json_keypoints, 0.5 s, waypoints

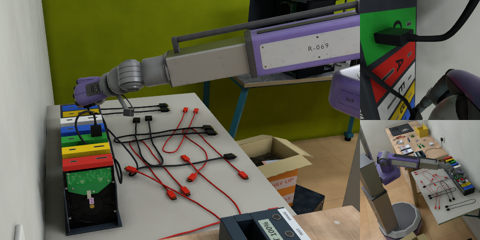R 584 -598 116, -28 -77 -58, 95 -32 -4, 3, tips 15 32 122, 16 66 123, 7 33 70, -8 29 64, -17 31 56. Base. Camera 1006 476 604, -52 -74 -43, -82 57 2
{"arm": {"points": [617.3, -505.9, 184.8, 573.2, -594.5, 116.0, 594.7, -601.6, 115.2], "thumb": [15.4, 31.8, 121.5], "index": [15.7, 66.3, 122.8], "middle": [7.2, 32.6, 69.8], "ring": [-7.8, 29.2, 63.7], "little": [-17.3, 31.2, 56.4]}, "base": [0.0, 0.0, 0.000]}

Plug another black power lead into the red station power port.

{"arm": {"points": [617.3, -505.2, 195.9, 574.5, -594.3, 127.1, 593.4, -600.7, 126.5], "thumb": [16.0, 39.0, 119.0], "index": [15.8, 59.6, 121.8], "middle": [7.2, 32.7, 70.9], "ring": [-8.2, 28.9, 63.3], "little": [-17.0, 30.5, 57.7]}, "base": [-0.1, -0.6, 0.000]}
